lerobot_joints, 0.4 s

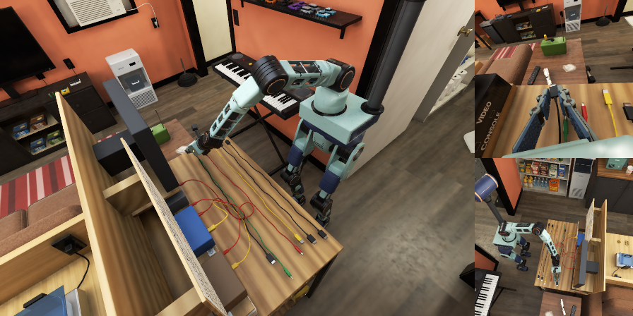R joints -1 63 -26 90 111 -24 -47, 592 -367 72, 18 -74 -65, -97 -24 0, 19. Torso joints 430. Base. Camera 800 487 889, -32 -58 -74, -80 59 -11
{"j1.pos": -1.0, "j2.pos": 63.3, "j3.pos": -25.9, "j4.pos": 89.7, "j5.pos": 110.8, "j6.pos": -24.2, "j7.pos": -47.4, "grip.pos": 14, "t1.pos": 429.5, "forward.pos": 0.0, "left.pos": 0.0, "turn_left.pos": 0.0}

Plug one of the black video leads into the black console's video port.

{"j1.pos": -8.5, "j2.pos": 65.0, "j3.pos": -37.6, "j4.pos": 97.0, "j5.pos": 81.1, "j6.pos": -10.5, "j7.pos": -18.7, "grip.pos": 0, "t1.pos": 429.1, "forward.pos": 0.0, "left.pos": 0.0, "turn_left.pos": 0.0}
